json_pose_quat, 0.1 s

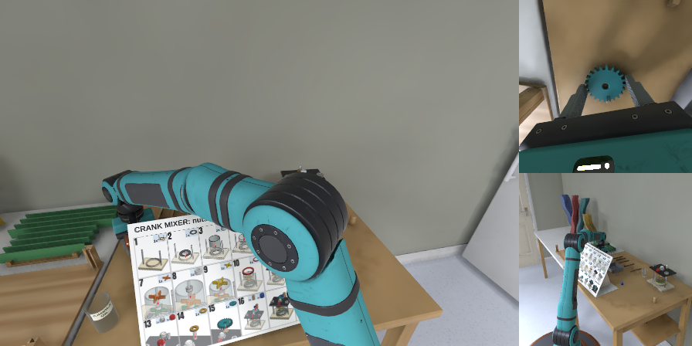R 472 678 826, 0 0 -100, 60 -80 0, 69. Base. Camera -66 252 1393, 88 6 -47, 7 -100 -1
{"arm": {"position": [0.472, 0.678, 0.826], "rotation": [0.000, 0.949, 0.316, 0.002], "gripper": 0.069}, "base": [0.000, 0.000, 0.000]}

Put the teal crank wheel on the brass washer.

{"arm": {"position": [0.472, 0.677, 0.862], "rotation": [0.001, 0.949, 0.316, 0.000], "gripper": 0.060}}
